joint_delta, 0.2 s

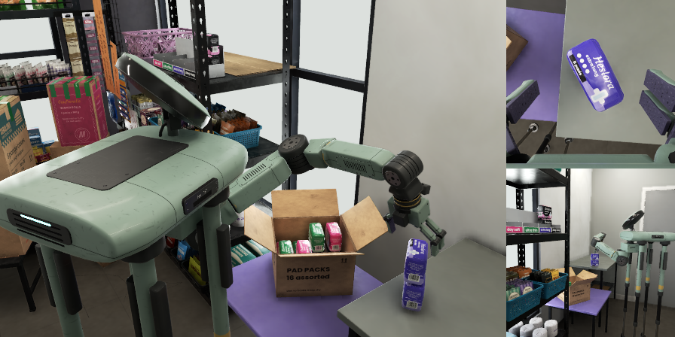R joints 32 116 83 85 86 99 -95, 408 -563 1018, 33 -17 -93, -38 -92 4, 119. Torso joints 594. Base. Camera -610 -633 1641, 81 43 -40, 47 -88 -2

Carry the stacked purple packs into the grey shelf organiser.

R461480464565538478547500 B500500500
